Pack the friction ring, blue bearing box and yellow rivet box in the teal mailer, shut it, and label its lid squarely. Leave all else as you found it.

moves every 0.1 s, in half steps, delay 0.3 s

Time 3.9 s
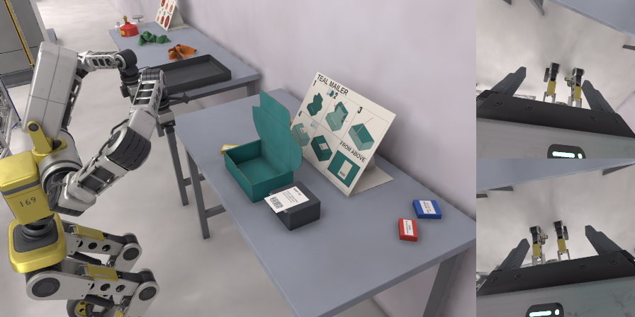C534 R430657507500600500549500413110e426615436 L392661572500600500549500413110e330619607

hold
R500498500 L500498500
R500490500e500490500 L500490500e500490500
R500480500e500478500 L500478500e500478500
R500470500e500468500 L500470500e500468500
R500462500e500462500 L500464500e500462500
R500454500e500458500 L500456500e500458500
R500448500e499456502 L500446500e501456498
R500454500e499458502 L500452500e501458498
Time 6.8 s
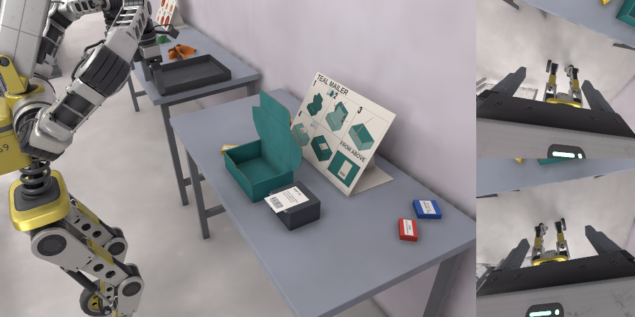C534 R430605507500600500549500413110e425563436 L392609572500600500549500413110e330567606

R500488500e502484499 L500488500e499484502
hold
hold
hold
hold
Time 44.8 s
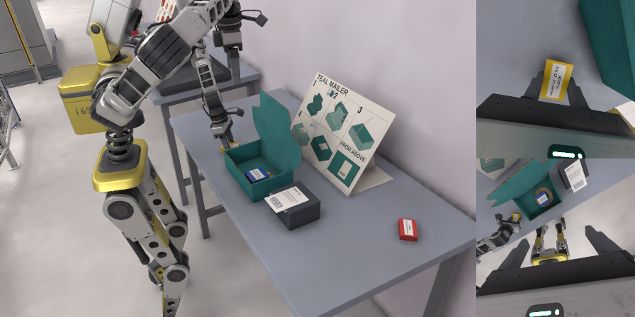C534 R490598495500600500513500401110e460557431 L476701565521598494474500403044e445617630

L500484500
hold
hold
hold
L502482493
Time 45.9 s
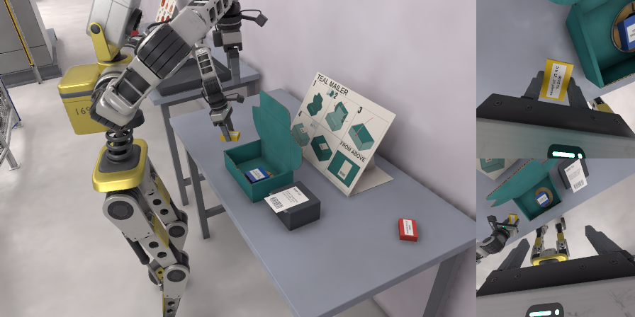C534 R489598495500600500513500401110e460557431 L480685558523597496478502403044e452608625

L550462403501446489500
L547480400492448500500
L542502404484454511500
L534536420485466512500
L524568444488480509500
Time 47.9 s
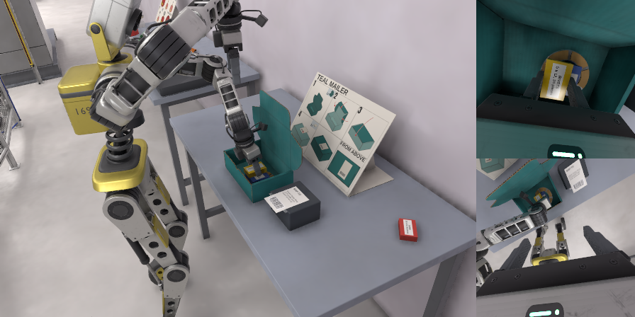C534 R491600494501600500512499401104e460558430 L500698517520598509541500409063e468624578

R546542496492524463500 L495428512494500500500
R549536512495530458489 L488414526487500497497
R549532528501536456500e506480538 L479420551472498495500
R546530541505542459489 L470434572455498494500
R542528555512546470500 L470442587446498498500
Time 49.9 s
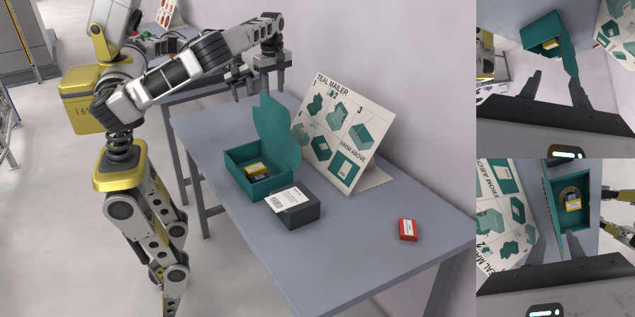C534 R519629527500600500409500459040e479572467 L495655581517544412594466501054e417617645

L547522504485464529500
L546528487489470522500e523508492
L537528475495482514500
L525520470499492504500
L511512480
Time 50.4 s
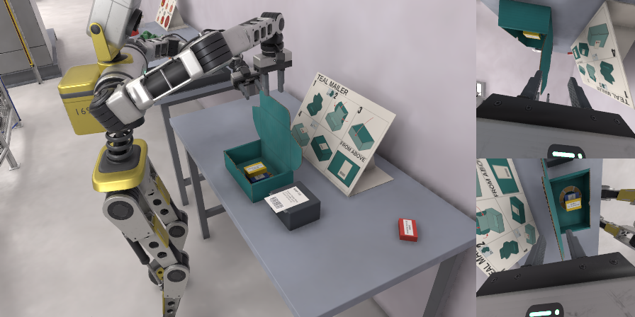C534 R519629527500600500409500458040e479572467 L507659584536537414593498538051e419620644

hold
hold
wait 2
R500524500500502500500
R500548500e506512498
R500570500
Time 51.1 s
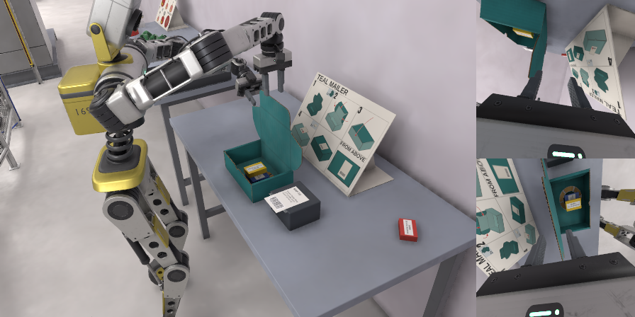C534 R519629527500600500409500458040e479572467 L511662580538537415591500541051e422621643

R500578500
R500572500
R500558500 L501500496
R500544500 L502504485
R500532500500500500460 L505510474
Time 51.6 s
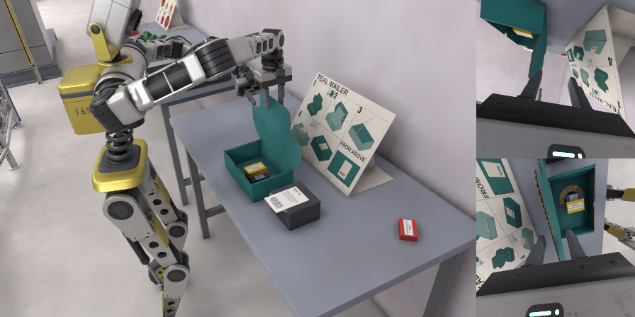C534 R519645527500600500409500459040e482579467 L511662581538537415591500541051e422621643

R500516500 L509514466
L508514462
R500500500 L499512465
L487510468
L471506471
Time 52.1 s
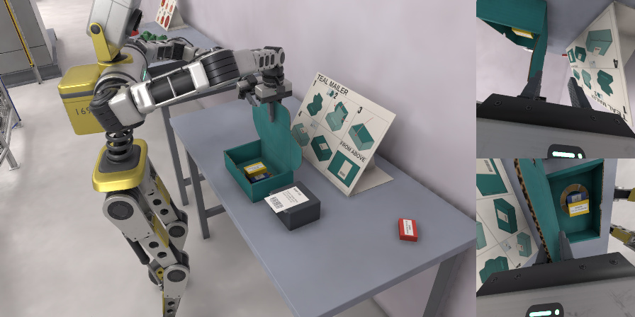C534 R519654527500600500409500459002e483582467 L512664574538537415591500541051e425624641

L461502471
L461500465
L466500458
L476500451
L488500449
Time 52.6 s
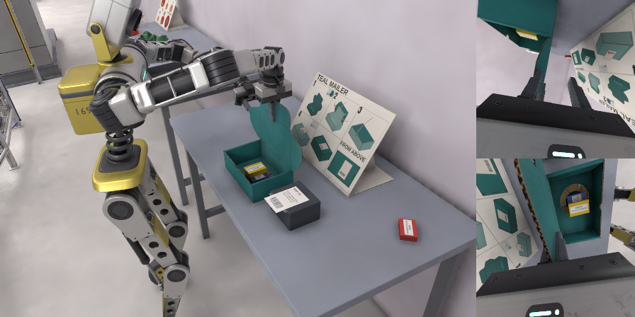C534 R519654527500600500409500459003e483582467 L506666566539537416591500541050e422624642

L500500452
L506500455
L514500459
L521500461
L526500466
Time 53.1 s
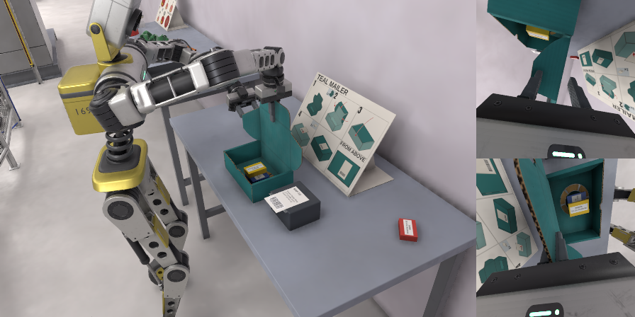C534 R519654527500600500409500459003e483582467 L502666553538537415591500541051e426624640

L529500471500500500490
L530500479
L530498488500498500500
L519498493
hold
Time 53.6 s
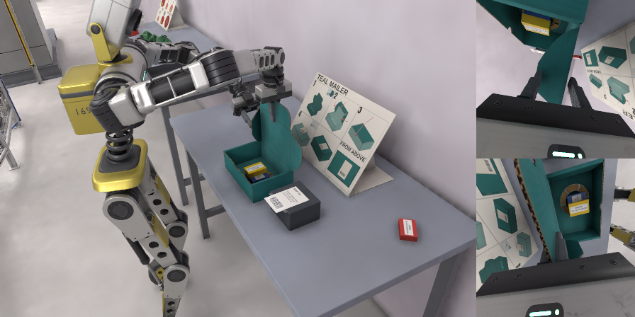C534 R519654527500600500409500459003e483582467 L508666543537537415592500540041e435626635

hold
L501500502500500500482
hold
hold
hold
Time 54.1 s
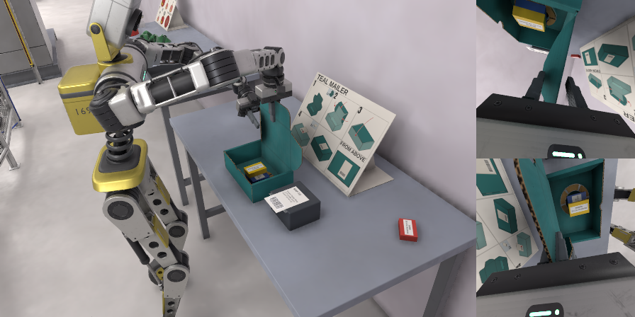C534 R519654527500600500409500459003e483582467 L511666542538537415591500541037e437626633

L502502501500500500476
hold
L500500500
hold
hold
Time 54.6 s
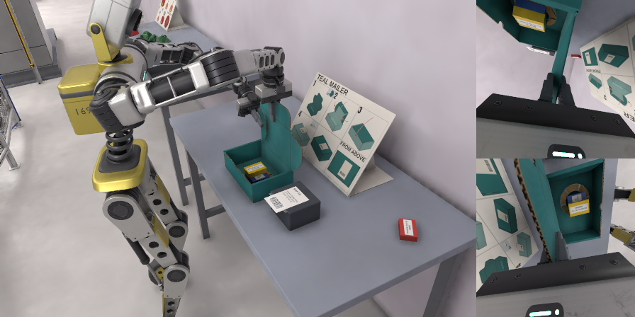C534 R519654527500600500409500459003e483582467 L511666542537537415592500540008e437626633

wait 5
R500500500500500500523
hold
hold
hold
R504500491
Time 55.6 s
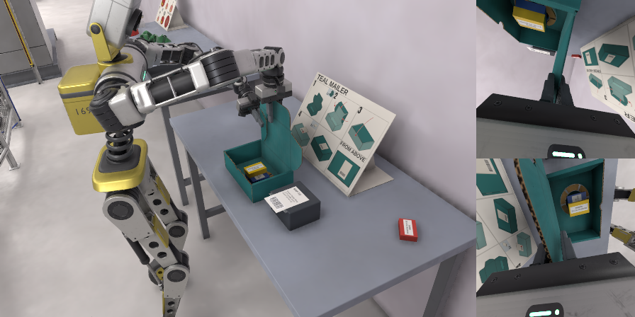C534 R519654527500600500409500459026e483582467 L511666542537537415592500540007e437626633

R511498472502500501500
R522496451504500501500
R532494433505500503500
R535494422505500503500e495500445
R536494420507500502500
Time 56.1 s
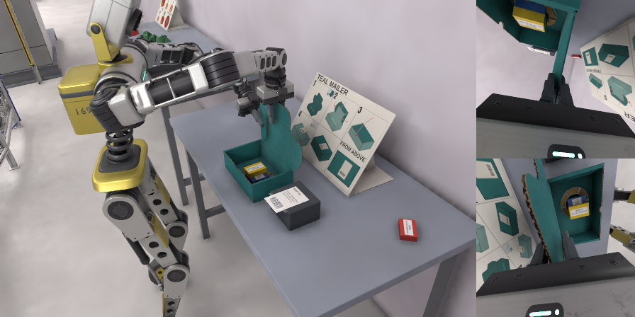C534 R521654521500600502409500459026e483583461 L511666542537537415592500540007e437626633

R537496424510500506497
R541502431515500508500
R545510446522500511492 L500500500
R544520465528500513500 L500500500500498500500
R535530482528500513493
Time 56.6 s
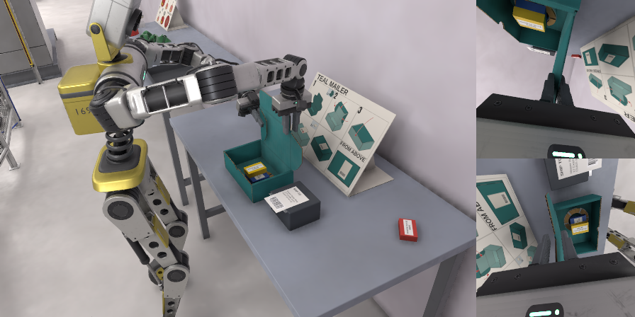C534 R532652500495599511409500459023e481586447 L511666542537537415592500540007e437626633

R519544493523500510500
R499546496516500506495
R483536492511500503500
R469520486
R460508484
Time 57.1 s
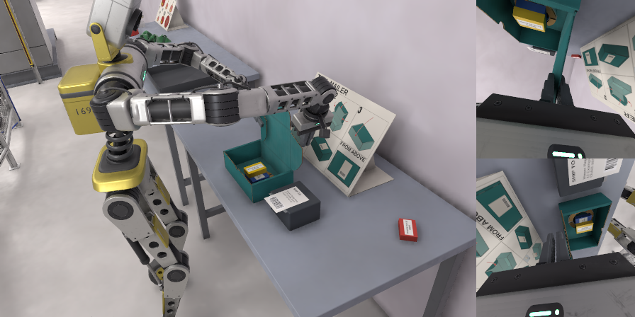C534 R539662495485593533409500459000e483599445 L511666542537537415592500540007e437626633

R453502488
R449502495501500502500e480482458
R448502506
R451500518
R459500524
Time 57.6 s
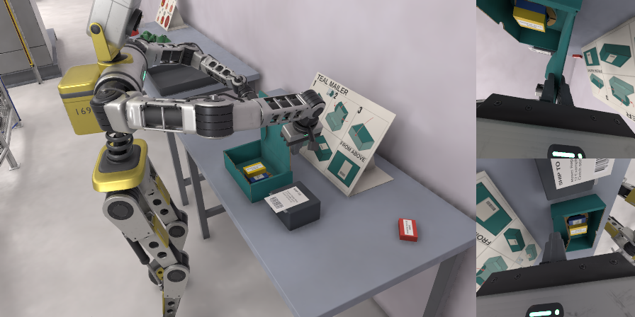C534 R528664492485592536409501459000e478597433 L510666542536537414592499539008e437626633

R468500527
R475502521500500500500 L500502500503494495500
R479506508501500498500 L493502496506496486500
R478512496503502495500 L483504492511496478500
R475518490503502495500 L478506489515498471500
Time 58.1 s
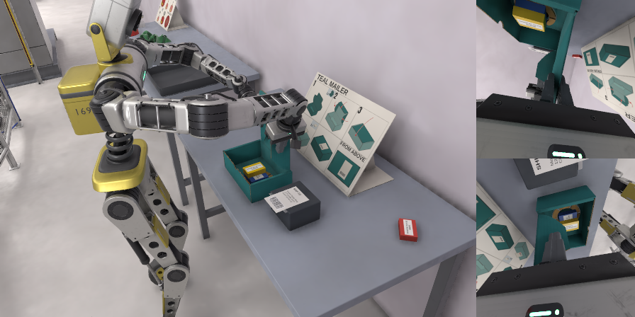C534 R518665498485592536409501459000e476595430 L510666542537537415592498540008e436626634

R470524488502504493500 L475510486517498464500
R469532486504504493500 L473514485518498460500
R472536487504504493500 L473518485519498457500
R474538488504504491500 L474520486519498457500e515482496
R477538490504504491500 L476522488518498460500e512498492
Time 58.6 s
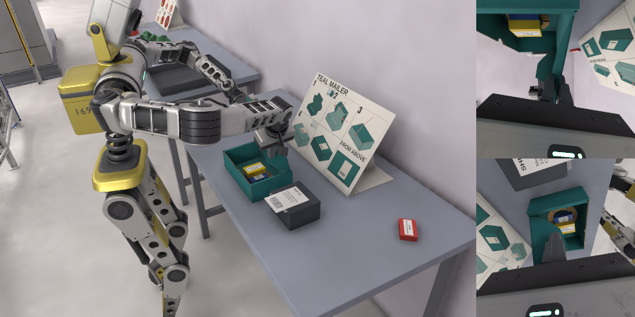C534 R511670495492592539408508462000e471596421 L504667539549535420586466538008e434624636

R481534493504504493500 L478524489517498462500e511510489
R486532495505502495500 L483524490514500467500
R491528496503502495500 L488522493512500474500
R495518497 L493516496508498483500
L499510498504498493500
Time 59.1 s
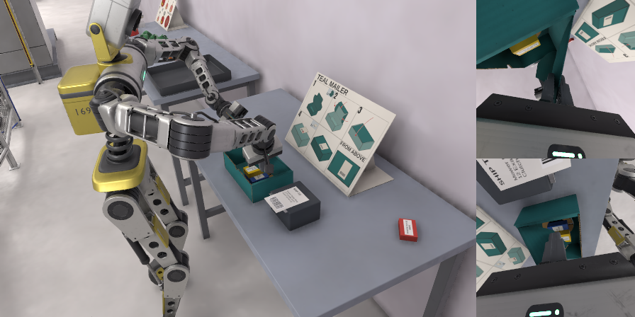C534 R505680493500591542407516466000e467600416 L497672536561527425567432530008e437622635

L502506499
hold
hold
R508488485
R516470469499500498510
R524442467493500498500e483472484
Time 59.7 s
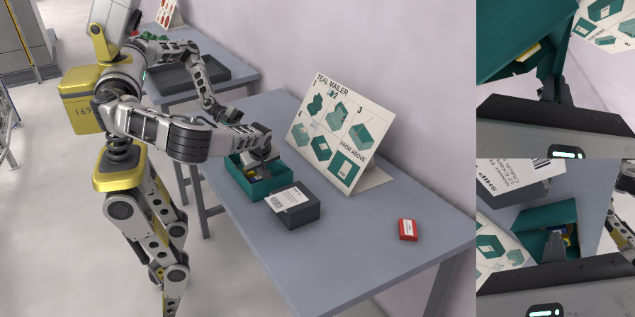C534 R504682492501591542407517467000e467601415 L495674535563525426561426527007e437624634

R529416471484500496516e494450500
R534400478478500494500
R528394490474498495519
R516404521471498493500
R498424552473500493516
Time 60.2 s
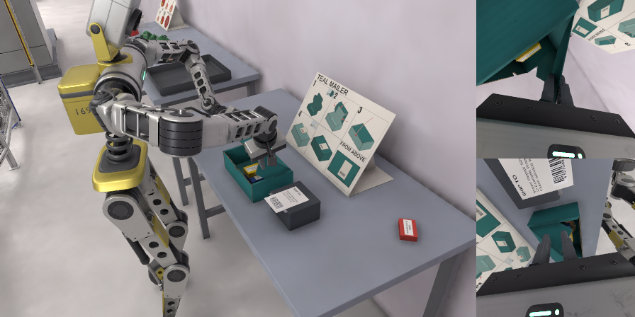C534 R511664484505594533408517465022e464592413 L495674535563525426561426527007e437624634

R476458581478500494500
R464488597482500495513e539454589
R457506595486500495500
R457514578490500494500
R463522541495498497500
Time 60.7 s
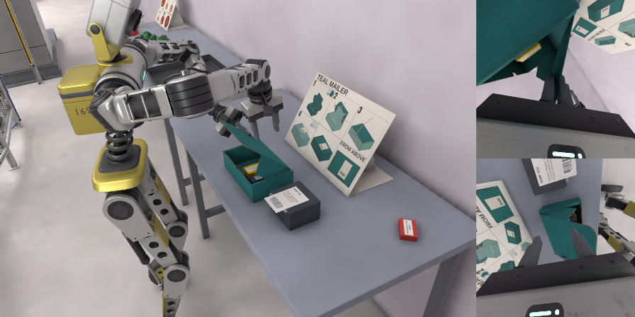C534 R508647500510599511409514460070e472577431 L495674535563525426561426527007e437624634

R472528510
R475534492500500500500
R478536489
R483544490
R488554493
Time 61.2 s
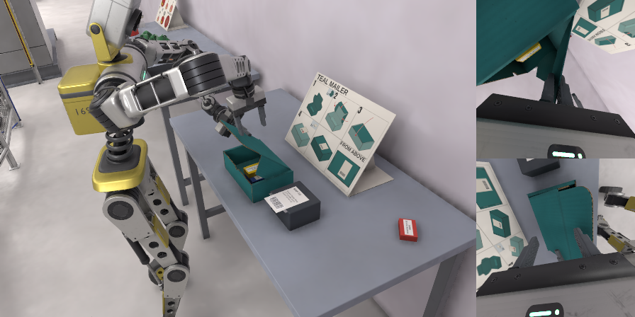C534 R498654510513599506410514459070e476575441 L495674535563525426561426527007e437624634

R499558498e513524509
R511556503500500500500e513520519
R521550507500500500500e514524521 L501500498498498499500
R525544510500500500495 L499502496499500496500
R521536507506500486500 L495506497502500493500
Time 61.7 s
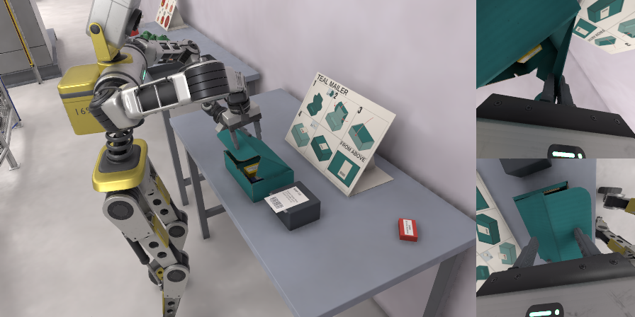C534 R496666509512599505410513459070e478580442 L496674536563526427561425526008e438624634

R511528501512500470488 L492510494505500486500
R501526498514500467500e499522473 L490514492505500482500
R499526498514500469493e500542471 L488518493509502479500
R497530497512500474500 L488520493510502477500
R495528497509500481500 L488522493510502477500
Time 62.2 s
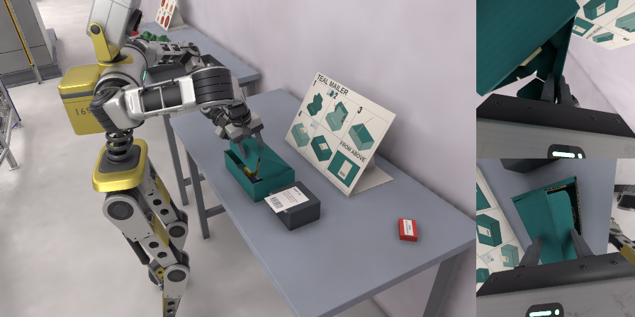C534 R498675510526596511413529460055e480585442 L495676535566521428552418523007e438627632

R493526496507500488500 L490520494509502479500
R493524496504500493500 L490520494507502481500
R495516497 L493514496503502489500
hold
hold
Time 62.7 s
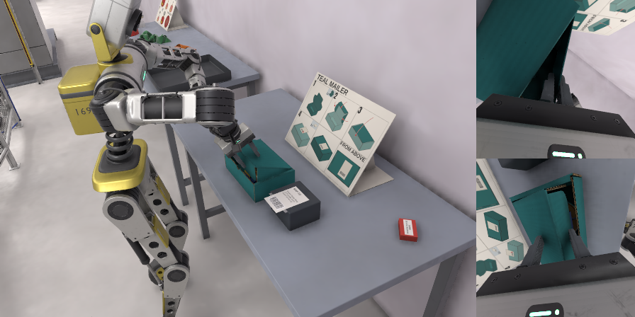C534 R496682509541589519419545463050e480595438 L493681534570513430532406514007e438633630

L491498505499500502512
L483494515
L472490533e476480525
R499502498500502500496 L456490545
R497502497497502505509 L448490553
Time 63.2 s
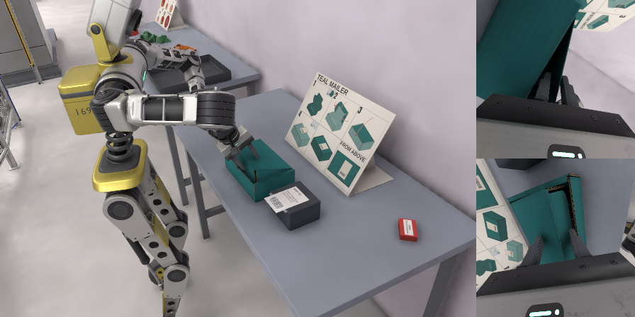C534 R496683509541589519419545463050e480595438 L490681535570513430531406514020e436633631

R493504496493500512510 L443488559500502500508
R488504495491500521508e501494502 L443486565505504505500
R481504493488500526516e499502498 L449484570511506509506e409446546
R477506490488500526500 L467482561519510518500
R479510491491500521522 L486482547527512524505
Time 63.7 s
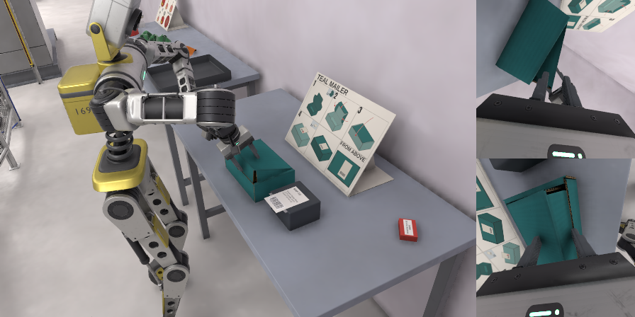C534 R494683508533593515415536462059e480594438 L476678551569515429533406512027e421623642

R486520494494500514500 L500482537532514527500
R490528494494500510500 L505482532534516526504
R493528496 L510480528536518525500
R495524497499500502500 L512478530538518525505
R498520499 L515476533540520526500
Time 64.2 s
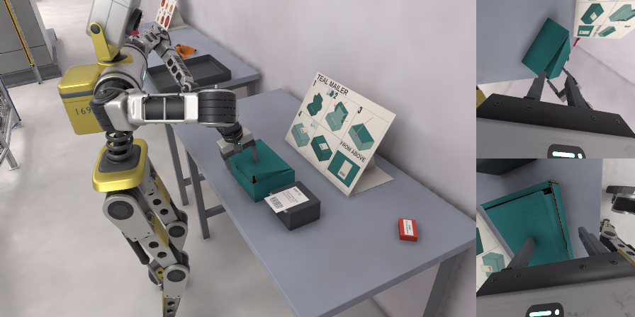C534 R490687506517598508410519460086e481596440 L472673564554547430551416484042e402609649

R500518500 L518472535542522526505
L520466536544522525500
L524460541548522524505
L527452545549524522500
L529444546549524520500
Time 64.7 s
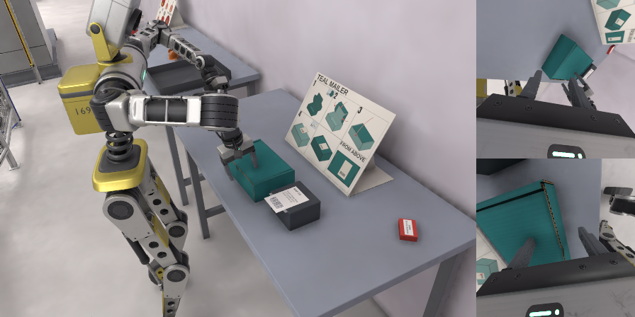C534 R489691506517598507410518460086e482599441 L477665573527581448561444444052e409604648

L531434552548520518500
L529422554546518517500
L523418554537514513500
L518420551525510508503
L512440538514506505500
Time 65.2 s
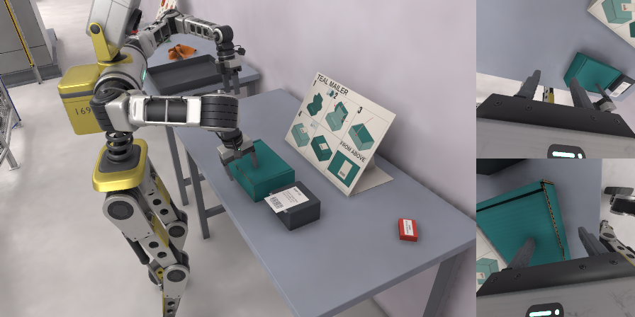C534 R489691506517598507410519460085e482599441 L484647587504599487554487417057e428593642

L509460525507502502500
L504482514
L501496504
hold
hold
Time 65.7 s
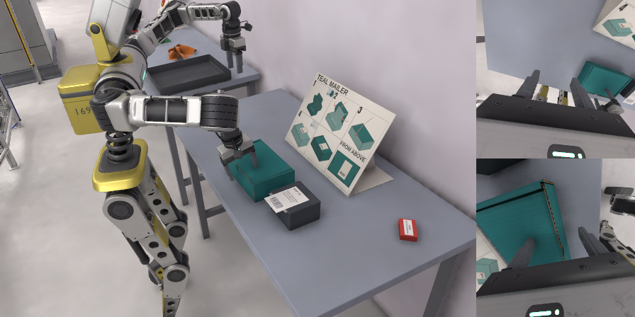C534 R489691506517598507410519460085e482599441 L487633596500600500550500413060e430587640

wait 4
L504502499
hold
hold
hold
R500484500 L508510483500502500497
R499458498501500502494 L516520460500502500491
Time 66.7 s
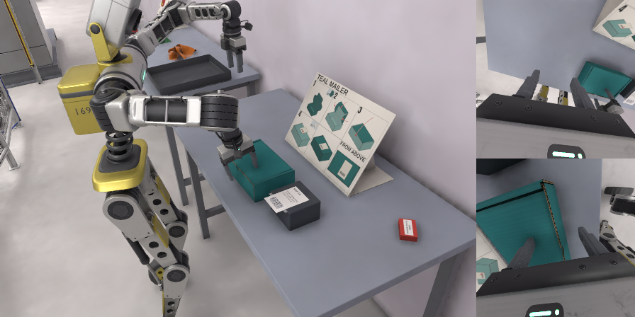C534 R489691506517598507410519460086e482599441 L487633596500600500550500413060e431587639

R506430490503498497500 L523532434
R509420473506494490488 L530542413500502500494e565496455
R520436443514486475500 L535548401500504500500e574498443
R527460416521480463492 L536548397500504500494e575506434
R526476406524480460500 L535546399499504498500e568512432
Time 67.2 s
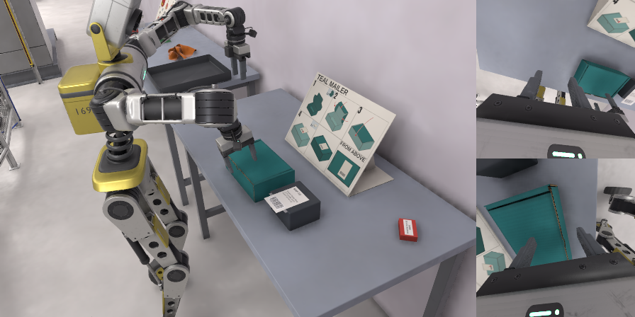C534 R490678503520597510412522458068e478591433 L492640582500600500549500413045e441587633

R524484406527482462493 L533546406499504498495
R523490409527486462500 L533546408499506498500
R522494407527490462495 L534546404499506498496
R520498407526492466500 L537548399500504500500
R518500414523494469495 L536550397500504500500
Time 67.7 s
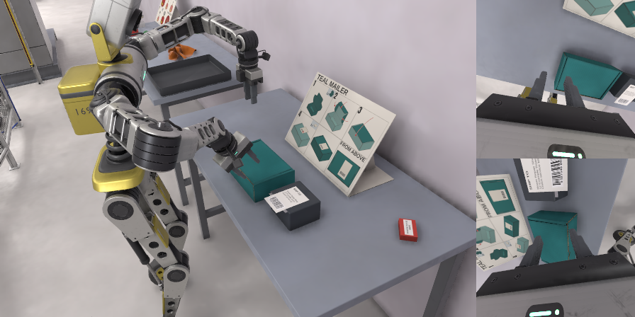C534 R497670479549579537435561455053e443599398 L502653555500600500545500411034e460590613

R517500425521498471500e422512488 L537550401499504498500
R516500436518502476495 L535546408499504498500
R514502438517504477500 L527536424
R516502436518506476490e489490499 L519526447
R511506435520508474500e503494497 L513514472
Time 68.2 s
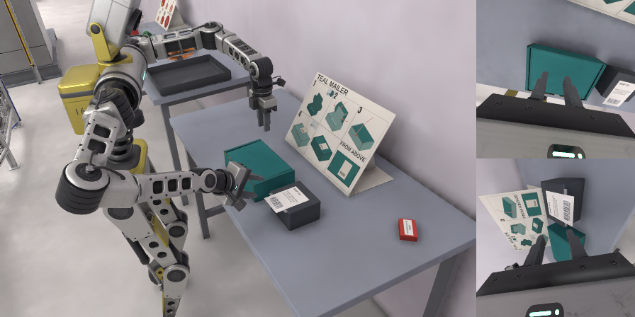C534 R502670457566553553458585469038e415606390 L511666528500600501541501409030e471599585

R511512435523514469500e521500501 L506506490
R507516457520522468500e542508503
R498520492515524471500e562516508
R486526531509522479500e568524515
R480526563503516487497e559536517
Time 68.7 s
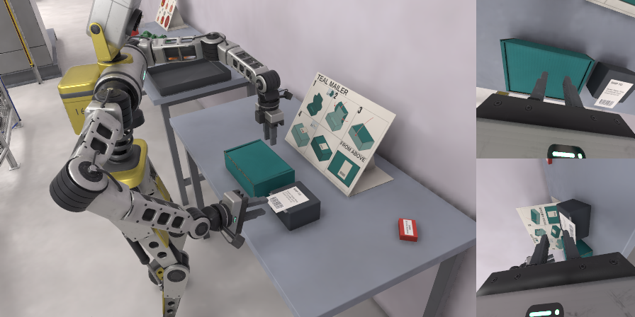C534 R505673440583522552480598490028e418606390 L514670520500600501541501409030e471602576

R480520572502510493497e543540515
R483514559
R491506536
R495502514500500500500
hold
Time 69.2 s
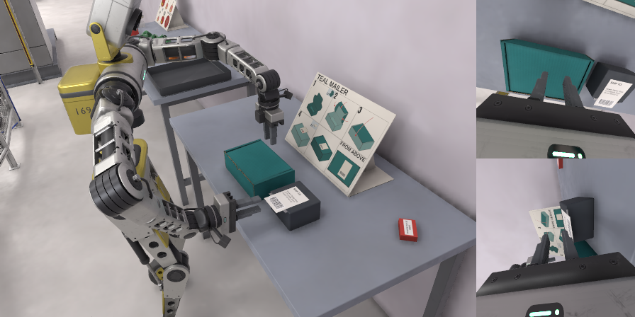C534 R500679454591510541491600496025e432614394 L514670520500600500541500409030e471602577

hold
R502502501
R509514504
R517526508
R522534511
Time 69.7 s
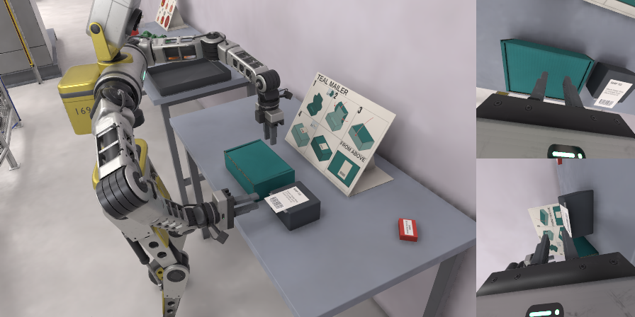C534 R500679456591510541491600496025e433615394 L514670520500600500541500409030e471602577

R526536512
R526528512
R524518512
R522510511
R522504511
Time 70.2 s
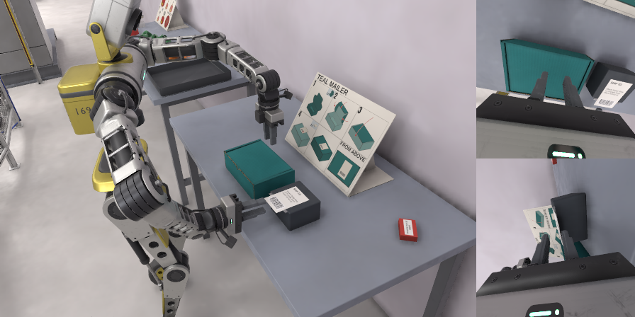C534 R506687458591510541491600496025e440622399 L514670520500600501541500409030e471602577

R521502509
R519502507
R512502505
hold
hold
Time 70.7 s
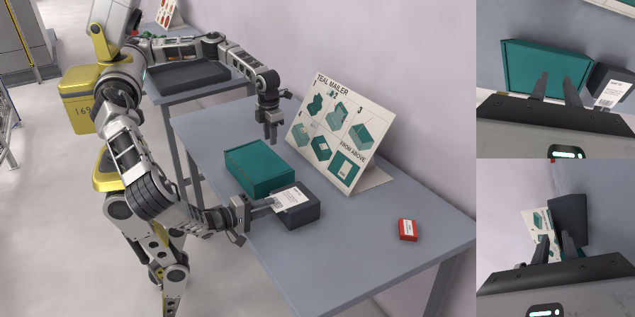C534 R512689461591510541491600496025e444624401 L514670520500600501541500409030e471602577

R500500500500500500475
hold
hold
hold
R498504499
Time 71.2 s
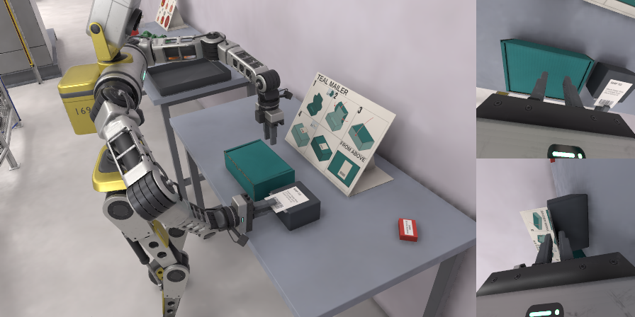C534 R513688461591509541492600496000e444624401 L514670520500600500541500409030e471602577

R493492498
R486478495
R481466491
R483462492
R488466495
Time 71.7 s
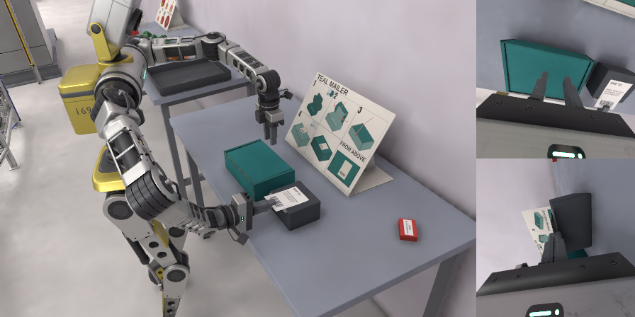C534 R511686461591510541491600496000e442622400 L514670520500600500541500409030e471602577

R490472494
R493482496
hold
hold
hold
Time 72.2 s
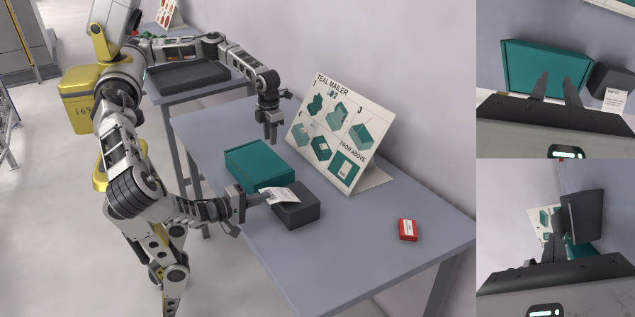C534 R508678459591510541491599496000e436617396 L514670520500600500541500409030e471602577

R492486515498500501500
R480474534497502505500
R473466561496504509500
R469466585494504514500e526506512
R470472603492504515500
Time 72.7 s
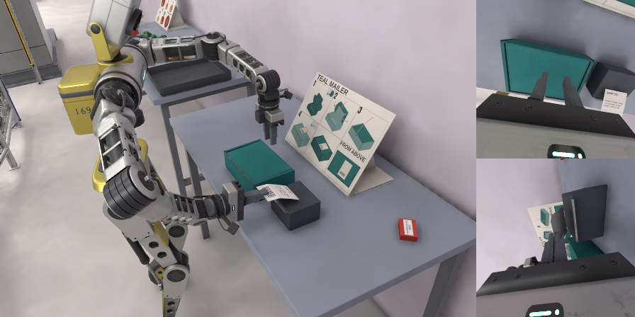C534 R506675463591512540489599495000e435616395 L514670520500600501541500409030e471602577

R473480613492502510500
R474490619499500502500
R477498620503496495500
R482510610506492486500e564572590
R487520591509492481500e543564582
